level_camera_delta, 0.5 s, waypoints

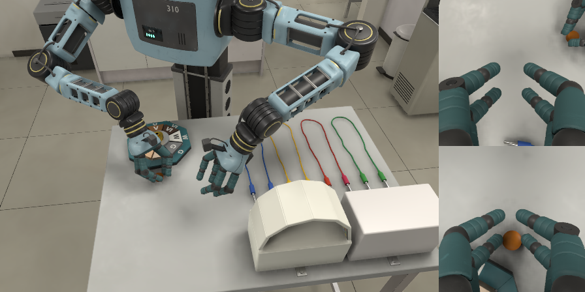R -175 759 633, 40 81 -43, -73 0 -68, 12, tips 19 -15 130, 19 12 129, -19 20 131, -19 -20 131. L -32 675 533, -54 82 -16, -27 0 96, 27, tips 18 21 131, 19 -22 131, -19 -22 131, -19 21 131. Base. Camera 786, -1 71 70, 100 1 0

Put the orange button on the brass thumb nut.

R500481500500500500509t500497501i500507502m500499500r500502500 L500500500500500500501t500501500i500501500m500500500 B500500500
